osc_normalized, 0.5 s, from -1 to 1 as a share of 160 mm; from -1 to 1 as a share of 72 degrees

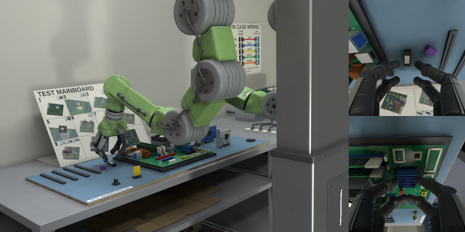R 407 -41 917, -1 39 -92, -100 -2 0, 27, tips 18 -21 146, 18 22 146, -18 5 140, -18 -5 141. L 552 185 907, 38 -6 -92, 15 99 0, 26, tips 18 21 146, 18 -21 147, -18 -22 147, -18 22 147. Base. Camera -613 968 1258, 72 -68 -16, -69 -72 -4

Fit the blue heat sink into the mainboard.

[-0.001, 0.003, -0.017, 0.000, 0.000, 0.000, 0.80, 0.000, 0.000, 0.000, 0.000, 0.000, 0.000, 0.000, 0.000, 0.000, 0.000, 0.000, 0.000, 0.000, 0.000, 0.000, 0.000, 0.000, 0.000, 0.58, 0.000, 0.000, 0.000, 0.000, 0.000, 0.000, 0.000, 0.000, 0.000, 0.000, 0.000, 0.000, 0.000, 0.000, 0.000]
